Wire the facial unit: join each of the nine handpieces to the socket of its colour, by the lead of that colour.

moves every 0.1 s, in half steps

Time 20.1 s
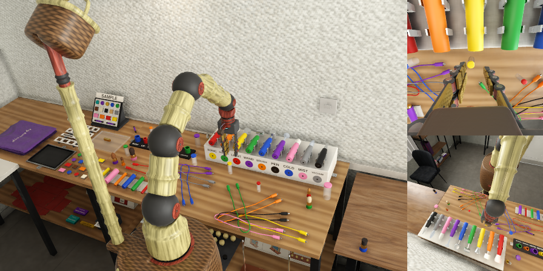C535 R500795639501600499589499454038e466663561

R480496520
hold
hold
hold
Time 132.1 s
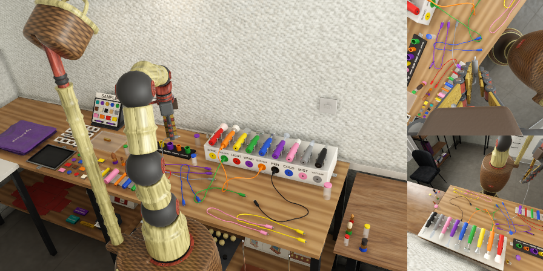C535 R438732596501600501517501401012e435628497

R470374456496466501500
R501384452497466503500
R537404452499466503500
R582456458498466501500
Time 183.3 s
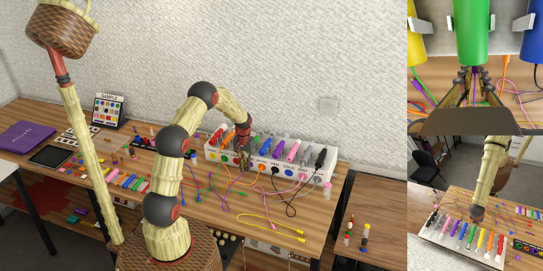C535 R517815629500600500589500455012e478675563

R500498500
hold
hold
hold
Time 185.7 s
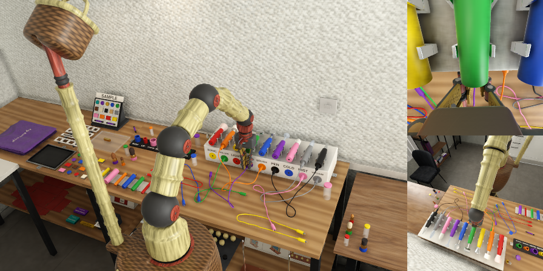C535 R520815634500600499589500455012e479679567

R504492505504500499500
R497496493502500499500
R496496491
hold
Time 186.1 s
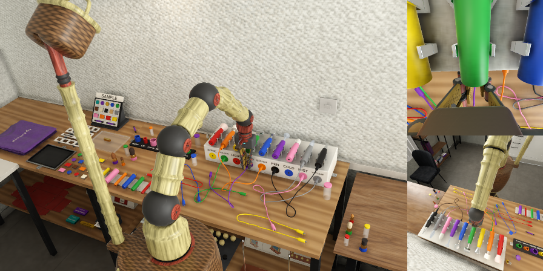C535 R520816634500600500589500455012e479678566

hold
R497496493498500501510
hold
hold
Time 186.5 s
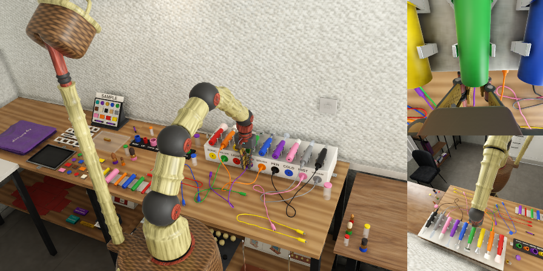C535 R520816634500600500589499455012e479677566

hold
R496496491
hold
hold
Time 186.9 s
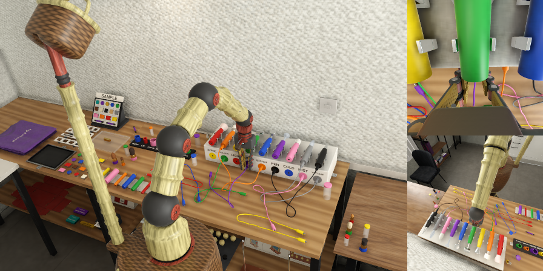C535 R519815633500600499589500455023e478677565

hold
R499486496
R495462491
R487430488502498499500
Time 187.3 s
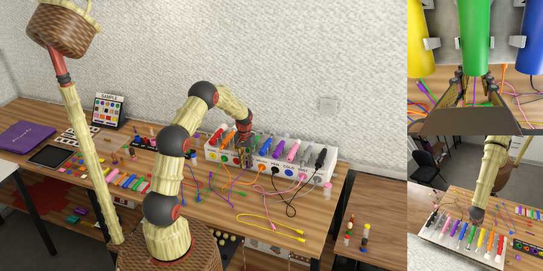C535 R518811633500600499589500455023e478675564

R477400485502494499500
R456390487500486500500
R430398490499478503500
R402428497499472503500
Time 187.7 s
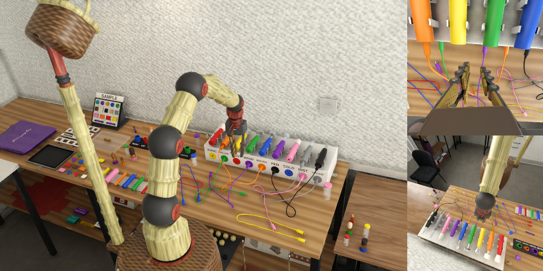C535 R507790631500600501594500466023e469661556

R380462501498468501500
R370490502498468501500
R370502502499470503500
R391506501499476503500
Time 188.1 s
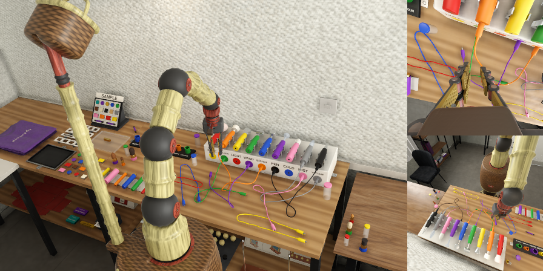C535 R481788632501600500599499487023e456655553

R419512496499484503500
R454512496501492502500
R481506496
hold
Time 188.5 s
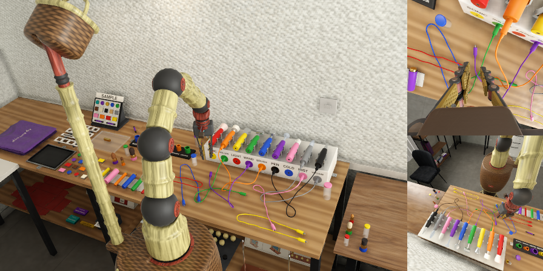C535 R472791632500600500600500493023e451655554

hold
R500514500
R501534502500504500500
R501552504500506500500
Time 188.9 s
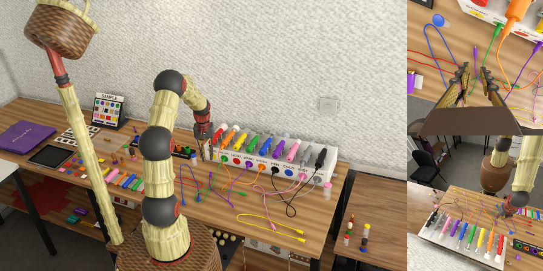C535 R472796633500600500600500491023e452657556

R503558507501506502500
R501560504501506502500
R501560504502506499500
R501558502502504499500
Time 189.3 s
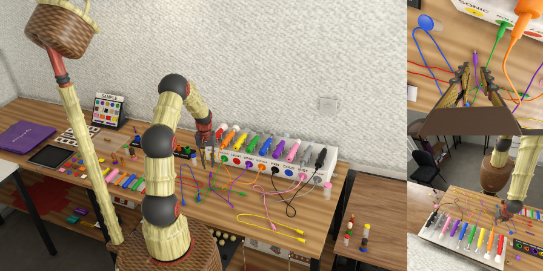C535 R472809634500600500599500487023e453664563

R500558500
R502556499
R501552497
R501540497
